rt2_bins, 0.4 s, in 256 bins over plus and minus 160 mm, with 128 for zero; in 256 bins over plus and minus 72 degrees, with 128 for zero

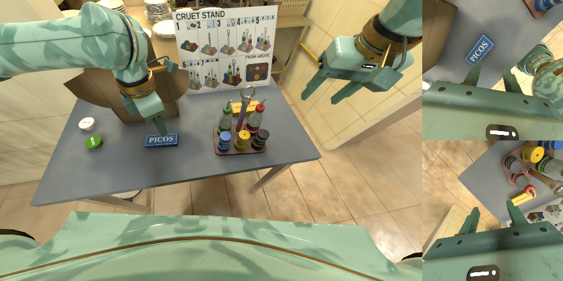R 422 -250 233, 19 -2 -98, 15 99 1, 60. L 381 159 152, 0 -1 -100, -81 -59 1, 47. Base. Camera 145 2 468, 51 2 -86, 4 -100 0

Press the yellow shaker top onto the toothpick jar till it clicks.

0 129 127 128 128 128 128 116 128 128 128 128 128 128 147 128 128 128
